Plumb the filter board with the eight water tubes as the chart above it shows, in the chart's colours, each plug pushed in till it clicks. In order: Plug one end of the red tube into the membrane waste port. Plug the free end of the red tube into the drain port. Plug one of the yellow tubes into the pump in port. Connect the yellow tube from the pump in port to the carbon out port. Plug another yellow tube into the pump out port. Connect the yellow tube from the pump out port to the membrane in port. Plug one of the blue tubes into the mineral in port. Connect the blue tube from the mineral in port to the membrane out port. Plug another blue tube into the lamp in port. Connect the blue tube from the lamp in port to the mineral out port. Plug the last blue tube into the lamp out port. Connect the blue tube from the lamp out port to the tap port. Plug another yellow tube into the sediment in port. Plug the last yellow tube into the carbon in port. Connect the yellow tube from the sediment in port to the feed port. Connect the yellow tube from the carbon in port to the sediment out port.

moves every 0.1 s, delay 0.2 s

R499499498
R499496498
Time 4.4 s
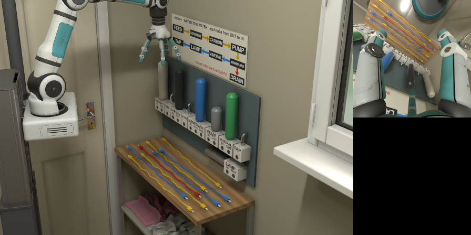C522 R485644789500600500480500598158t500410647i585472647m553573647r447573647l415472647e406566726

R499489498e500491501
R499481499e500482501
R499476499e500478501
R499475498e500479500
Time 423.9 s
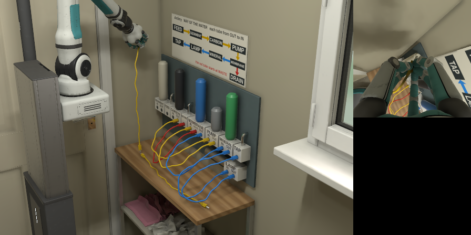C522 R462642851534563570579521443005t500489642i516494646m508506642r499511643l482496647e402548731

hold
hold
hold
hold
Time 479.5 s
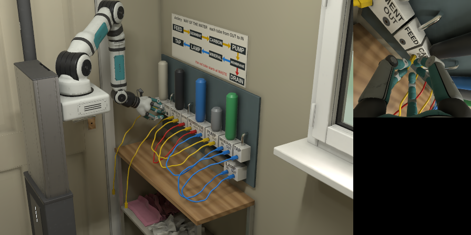C522 R484727832577553536547491412026t500480645i519494646m512516645r487518645l480493646e432593799

R477474498478472506500
R475476500480470505500
R475479502482469504500
R476482505484469504500
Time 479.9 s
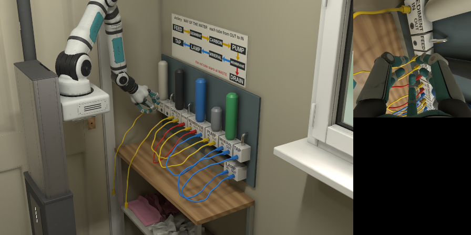C522 R473715831553575539580470448038t500473646i525492647m516521646r484522646l475492647e427568780

R479487507486472503500
R481491508488474502500
R483494509490476501500
R486496510491479501500
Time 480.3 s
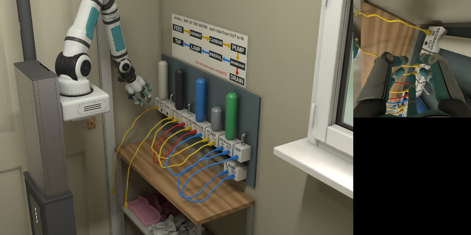C522 R464709833535585540594467488038t500473646i525492647m516522646r484522646l475492647e424563773

R487499510492480502500
R488500510493480502500
R490502510493480501500
R490504511493480502500
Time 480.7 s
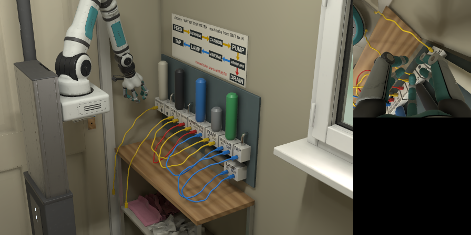C522 R457708838521591537592469524038t500473646i525492647m516522646r484522646l475492647e422562772

R491507512493480502500
R493509512493478503500
R495513513492475503500
R497517515491472504500
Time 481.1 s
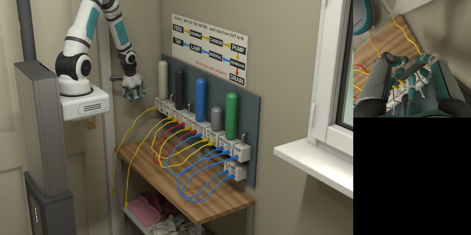C522 R452711843508595531581476553038t500473646i525492647m516522646r484522646l475492647e424564776

R498522514491469505500
R500524513491467506500
R502525511491467507500
R502526509492467507500
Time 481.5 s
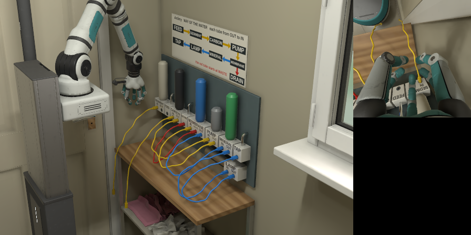C522 R450718849492598518553489584038t500473646i525492647m516522646r484522646l475492647e429574785

R502527507492467507500
R502527506493468508500
R501523504495473507500
R501517502496480506500
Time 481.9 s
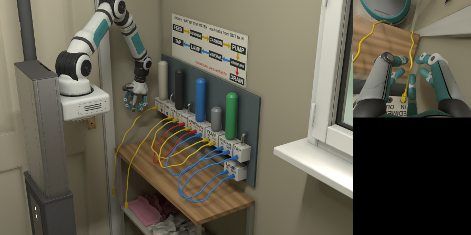C522 R451730853478597497507504600038t500473646i525492647m516522646r484522646l475492647e435591797

R500513500498488503500
R500511499
R500507499
R500504499500500500500
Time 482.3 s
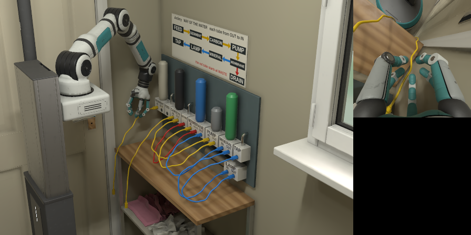C522 R451739855472595483475510596038t500473646i525492647m516522646r484522646l475492647e438604803

hold
hold
hold
hold
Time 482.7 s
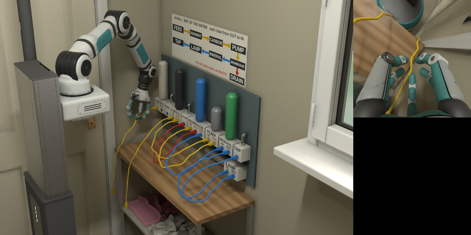C522 R451741855472594482474510596038t500473646i525492647m516522646r484522646l475492647e438607804

hold
R499510498500498500500
R499521497500496501500
R499523498
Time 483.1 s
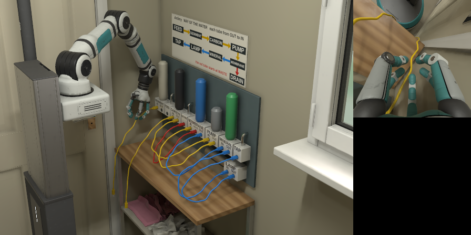C522 R451742855472595482474510596038t500473646i525492647m516522646r484522646l475492647e438607804

R500517498
R500508498
hold
hold
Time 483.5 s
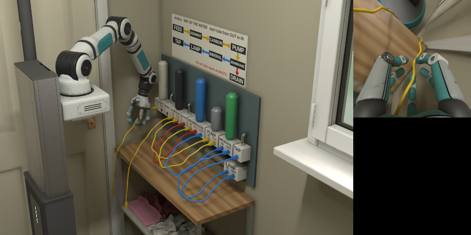C522 R451751854472594481470510595038t500473646i525492647m516522646r484522646l475492647e439614806

hold
hold
hold
R500501499t500503500i496501500m498498500r502497500l504501500
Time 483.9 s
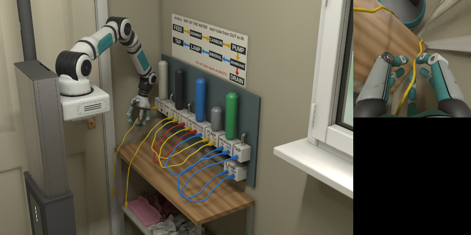C522 R451751854472594481470510595038t500473646i525492647m516522646r484522646l475492647e439614806

R500503499t500507500i495501500m496495500r504494500l505502500
R499503498t500509500m495492500r502496500l505502500
R498501498t500504500i495502500m498496500r503496500l505502500
R498500498t500504500i495502500m497496500r503496500l505502500
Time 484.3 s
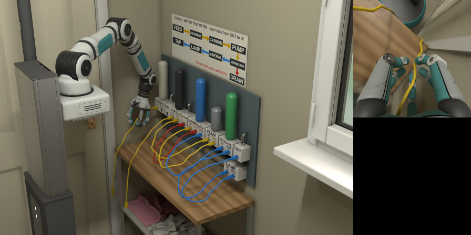C522 R451752855472594481470510595030t500478646i522493647m513519646r487519647l478493647e439615806

R498501497t500502499i496502498m498497498r503496498l504501498
R497502497t500504498i494502497m496495497r504495497l506502497
R496503497t500499500i499500500m500501500r500499500l501500500
R496503497t500502500i497501499m498498499r502497499l504501499
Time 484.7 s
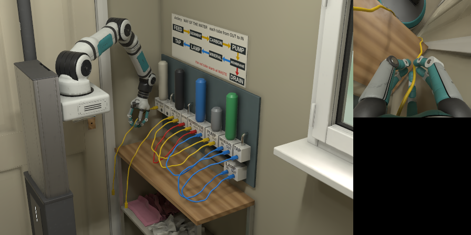C522 R450753854472594481470510595017t500483645i516495645m510513645r490514645l484495645e439616806

R496503496t500502500i496501499m498497499r502497499l504501499
R496503496t500503499l504501498
R497503496t500498500i502499501m502502501r498502501l498499501
R498501497t500498501i504499502m502503502r498503502l496499502
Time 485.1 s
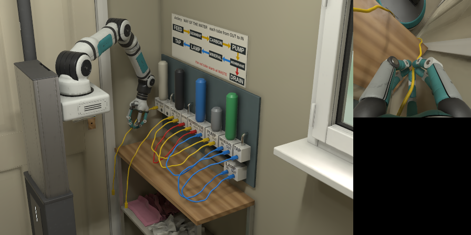C522 R449754853472594481471510595012t500485645i513496645m508511644r492511645l487496645e439616806

hold
R499499499
hold
hold
hold
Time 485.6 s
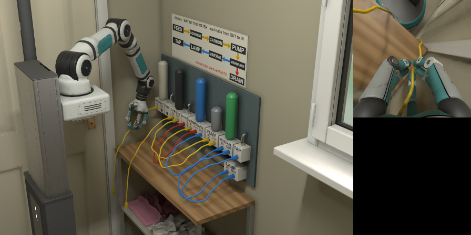C522 R448755853472594481471510595017t500483646i516495646m510513646r490514646l484495646e438616807

R499499497t500503500i498501500m499498500r502498500l503501500
R498499496501500499500t500504500i496501500m498497500r502497500l504501500
R496498495t500501500i499500500m500499500r501499500l502500500
R495498494t500504498i494502497m496495497r504495497l506502497
R494499490499499500500t500501500i498500500m499499500r501498500l501500500
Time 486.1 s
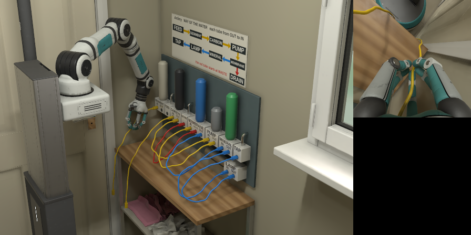C522 R448755852473595482471510595013t500486646i514496646m509512646r491512646l487496647e438616807

R493499484498498502500t500502500i497501499m498498499r502497499l503501499
R494498478497495505500t500502499i496501498m498497498r503497498l504502498
R496498475496492506500t500500501i500500501m501501501r500500501l500500501
R497498473495488506500t500501499i499501499m500499500r502499499l502500499
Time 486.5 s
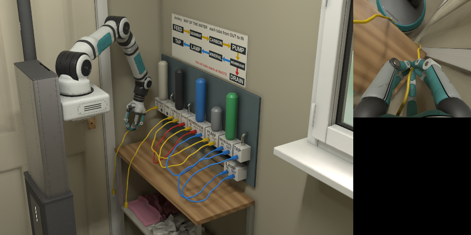C522 R445755847472594480468511594009t500487646i512496646m507510645r492510646l488496646e438613806

R498499472494485506500t500503499i496502498m499497499r504496498l505501498
R501498475495483505500t500501500i500500501m500500501r501500500l499500500
R502498475495482504500t500500501i501500501l499500501
R502497471494482503500m501501502r500501501l499499501
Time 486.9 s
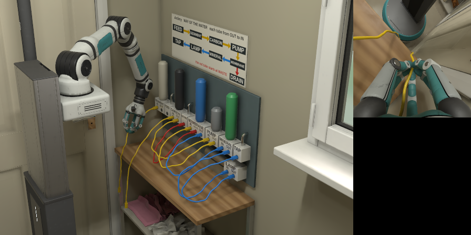C522 R444754837468589468450513586007t500488646i511497645m506509645r493509646l489497646e439613806

R503496468494483503500
R503496462494485503500m500499500
R503497456493487503500
R503496454493489503500
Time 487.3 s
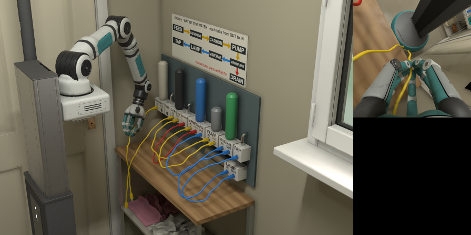C522 R446753824474585453429516569010t500487647i512496647m508511647r492511647l487497647e439613806

R502496454493490503500r501498499
R500496454494492502500
R497497452494494501500r502498499l502500499
R497497453495496501500
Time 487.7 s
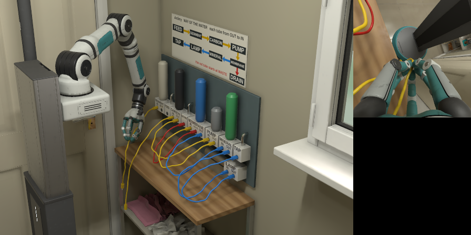C522 R447752805479579442419519555010t500487647i512496647m508511647r491511647l487496647e440610804

R496497453496497501500r502498499
R495496454497497501500l502501499
R494496454497497501500
R493497454499498500500r501500500
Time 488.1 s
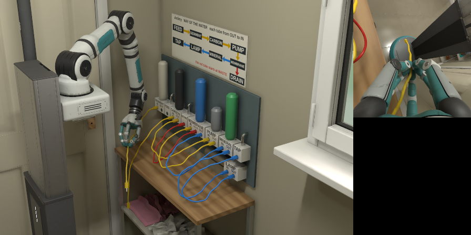C522 R445750783481574435415520548009t500487647i512496647m508510647r493510647l488496647e444606800

R493497455502499499500
R492496454504499498500
R491496454505499498500
R491497460506499498500l501500500
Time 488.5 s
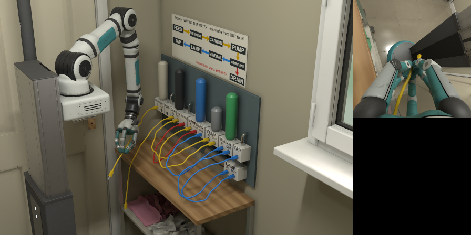C522 R443749766483575436414520547009t500487647i512496647m508510647r493510647l488496647e446602797

R493497466505500499500r500500499
R494497473504500499500
R495498480503500499500
R496499487502500499500
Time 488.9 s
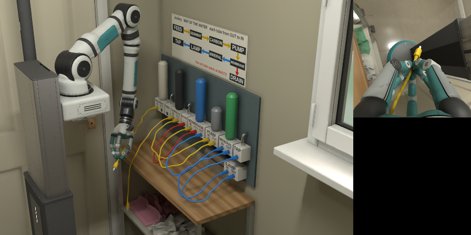C522 R439749750484580442414518548010t500487647i512496647m508510647r493510647l488496647e451597791

R498499491r500499500
R499499494l501500499
Rr501499500
hold
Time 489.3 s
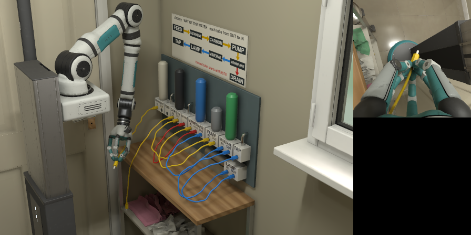C522 R438748746485581444414518548010t500487647i512496646m508510647r492511647l488496647e453596788

hold
R499500498501500500500r501499500
Ri500499501
R500499498l502500499
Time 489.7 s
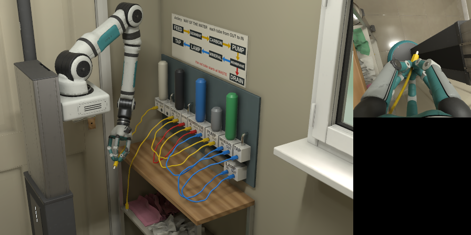C522 R438748746485582444414518548010t500487647i512497646m508511647r492511647l487496647e454596788

Rr501499499
hold
Ri501500500r501499499
hold
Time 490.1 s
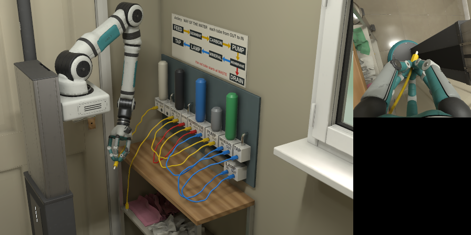C522 R438748746485582444414518548010t500487647i511496647m508511647r493510647l488496647e454596787

Rt500498499i503499500m501501499r500500499l500499499
R499500497i504499500m501502499r499501499l499499499
R499500496t500498500i505498501r499502500l499499500
R498500494m501501500r499502500l499499500
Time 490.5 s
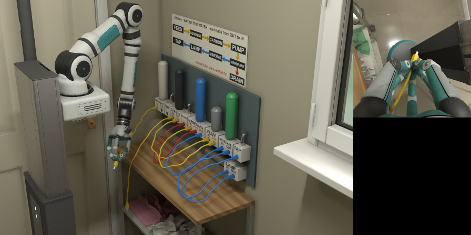C522 R438748746485582444414518548010t500487646i512496646m508511647r492510646l487496646e454596787

R498500492i505498502l499500501
R498500491i506498502
R498500491i502499501
R498500493i499500500
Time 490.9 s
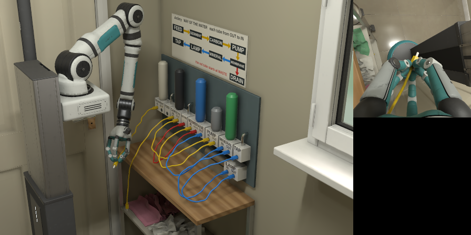C522 R437748744485582444414518548015t500485647i515495646m509512646r491513647l485495647e455596787

R499500495i498501500
Rr501498500
Ri498501500
Ri498501499r501498499
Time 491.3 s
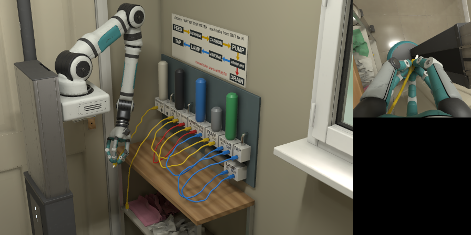C522 R437749741485582444414518548015t500485647i516495647m509512646r490514647l484495647e456597786

Rl502501499
Rr502497499
Ri498500499l502501498
Rr502497498l503501498
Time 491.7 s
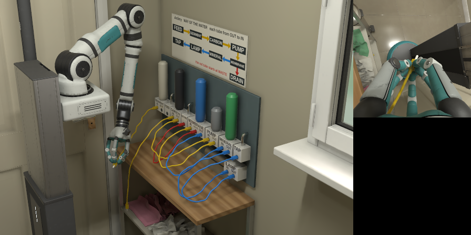C522 R437749741485582444414518548015t500485647i515495647m509512646r490513647l484495647e456597786

Rt500502500i499500500
Rt500505500m498497501r501498499l501500500
R500500499t500505500r501499500
R500499501t500501500m497496500
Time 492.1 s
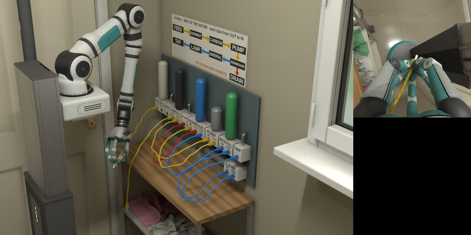C522 R437749741485582444414518548014t500486647i515495647m509512646r490513647l485495647e456597786

R500499503t500505497i494502497m496495496r505493496l507502496
R502499507500498500500t500517489i478507485m486480483r516479483l524508484
R503498510500496500500t500528479i466511470m478470468r523468468l536512469
R503497513500490500500t500532474i463512463m476467460r525466460l539514462
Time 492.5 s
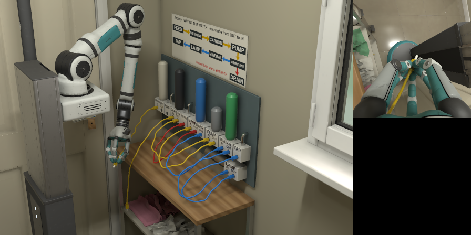C522 R437748743485582444414518548011t500488647i512496646m507510647r491513647l485495647e455596787

R503497514500483501500t500530476i466511467m477468463r523467464l536513465
R504496519500476501500t500524482i472509476m481473472r519472473l530511474
R505494524499471501500t500522484i474508479m482476476r517474477l527510478
R506492528499468500500t500523483i473509477m481474473r518473474l529511476
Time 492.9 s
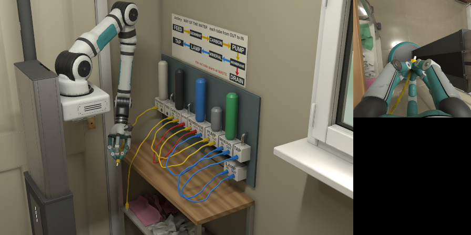C522 R439747749496581442406517531007t500490646i509497644m507509646r493511646l489495645e449595791

R507492529500467500500
R508491531500467499500t500526480i469510473m479471469r520470470l532512471
R509490532499467499500t500529477i467511468m477469464r522468465l535513467
R510489536499466498500t500530476i465511466m476468462r523467463l537513465
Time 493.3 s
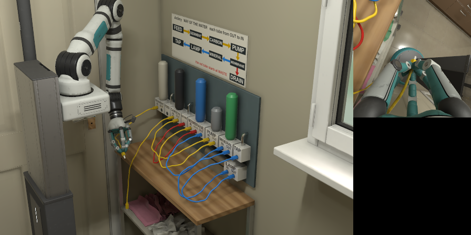C522 R443744762523581445403517484007t500490646i509497644m507509646r493511646l488495645e432593799

R511489537499466497500
R512487540499467496500
R513486543499467496500
R514486546499467495500
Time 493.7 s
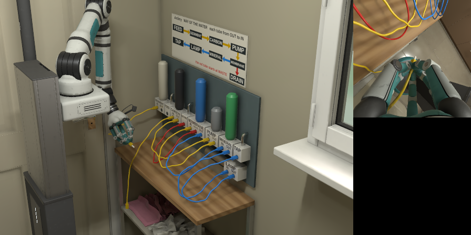C522 R448740778549579462423518439007t500490646i509497644m506509646r493511646l489495645e419589802

R516486548500467493500
R517486550501469492500
R518487550501470492500
R519490550501472492500
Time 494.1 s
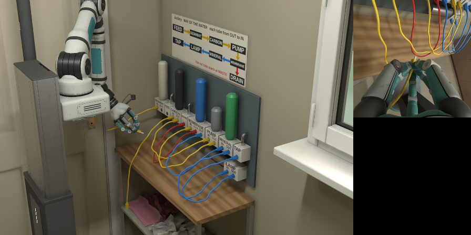C522 R456734800567573490462522410007t500490646i509497644m506509646r493511646l489495645e413586801

R520493550502474491500
R523498550503475491500
R525502549503477491500
R524506539503482492500
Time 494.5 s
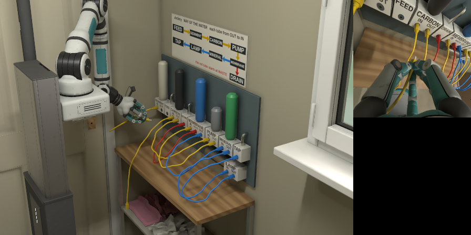C522 R464730823574564519504525403007t500490646i509497644m507509646r493511646l489495645e415588802

R521507528503487494500
R517506516502491495500
R513504508501494497500
R508503503501497498500t500529477i466511468m477469464r522467465l535513467
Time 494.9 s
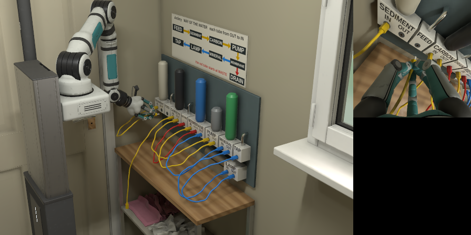C522 R474732840573555539530526408007t500490646i509497644m507509646r493511646l489495645e424595804

R504501501t500524482i472509476m480473472r519472473l530511475
R502500499t500522485i474508480m482475476r517474477l527510479
Ri474508479l527510478
hold
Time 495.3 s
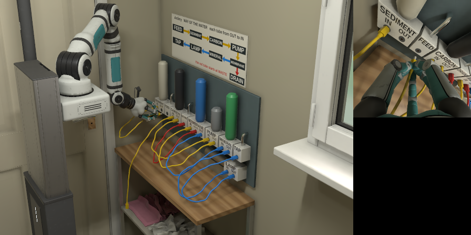C522 R477733842573553543534526410007t500490646i509497644m507509646r493512646l489495645e428599805

hold
R505500502502502497500
R509502505503504495500
R511502506502503496500
R510501504
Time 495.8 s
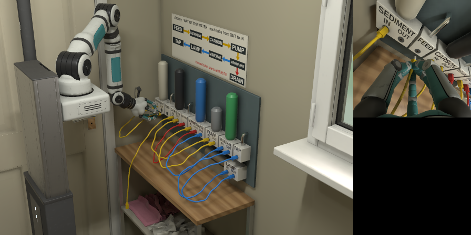C522 R478733843575551543533527410007t500490646i509497644m507509646r493512646l488495645e428600805

R508501502
R505501500
R503501500
R502502499
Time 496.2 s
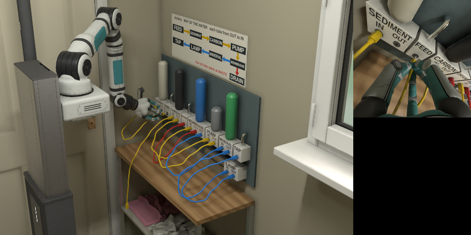C522 R483735845577548541532527409007t500490646i509497644m507509646r493512646l489495645e429604806

R501501499
R502500499t500525481i471509475m480472471r519471472l531512474
R503500500t500528478i468510470m478470466r521469467l534513469
R503499501t500530475i465511465m476468461r523466462l537513464
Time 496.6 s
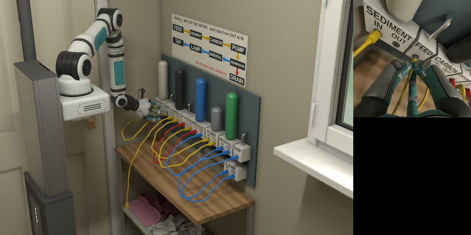C522 R483735845578548542532527409007t500490646i509497644m507509646r493512646l488495645e430605806

R504499502i465511466
R506499502r523466463
R506500502t500528478i467510469m478469465r522468466l534513468
R506500502t500528477i467510468m478469464r522467465l535513467
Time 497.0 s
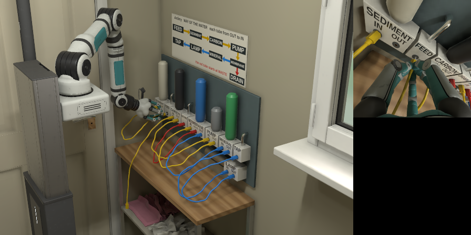C522 R484735846578548542532527409007t500490646i509498644m506509646r493512646l489495645e430604806

Rt500529476i465511466m477468462r523466463l537513465
hold
hold
hold
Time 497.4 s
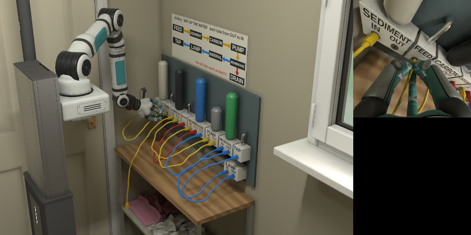C522 R485735846578548542532527409007t500490646i509497644m506509646r493512646l489495645e431605806

R505500502
R508500503
R509500504
R511500505
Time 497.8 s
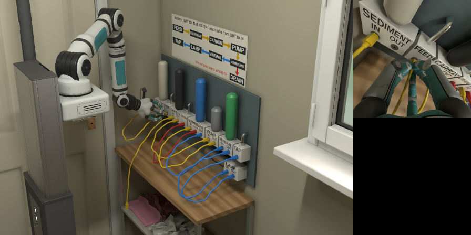C522 R486735847577548542532527409007t500490646i509498644m506509646r493512646l488495645e432605806

R512500506
R512500506
hold
hold
